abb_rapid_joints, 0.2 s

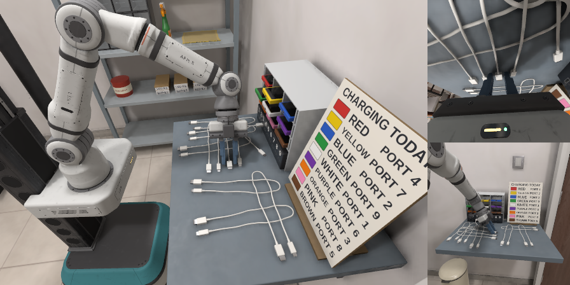R joints -3 24 101 -35 62 112, 584 -80 15, 0 -50 -87, 100 0 1, 24. Torso joints 321. Camera 559 -555 508, -3 75 -66, 100 0 -5
MoveAbsJ [-3.5,24.4,100.7,-34.7,61.6,112.4], vmax, fine, tool0;
g_MoveTo 23.9;
Set_torso [321.4];

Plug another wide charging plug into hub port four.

MoveAbsJ [-3.4,24.5,100.8,-34.6,61.3,112.5], vmax, fine, tool0;
g_MoveTo 0.0;
